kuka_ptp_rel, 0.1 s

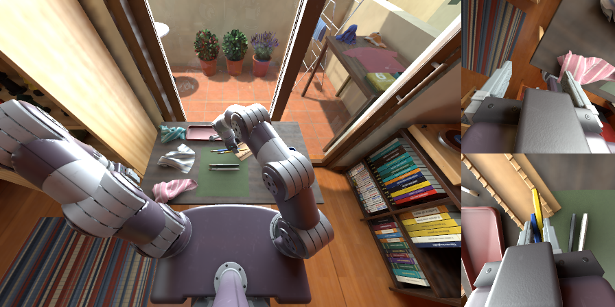R joints -29 48 21 72 -24 48 128, 492 -27 56, 6 -32 -95, -99 -16 -1, 21. L joints 54 16 25 110 0 29 -36, 262 463 131, 0 0 -100, 30 -95 0, 94. Torso joints 703. Base. Head 0 57. Camera 12 2 765, 54 0 -84, 0 -100 0

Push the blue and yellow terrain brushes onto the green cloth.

R: PTP_REL {A1 -1.41, A2 0.04, A3 0.34, A4 0.16, A5 0.79, A6 0.44, A7 2.88}
R: GRIP(17.6)
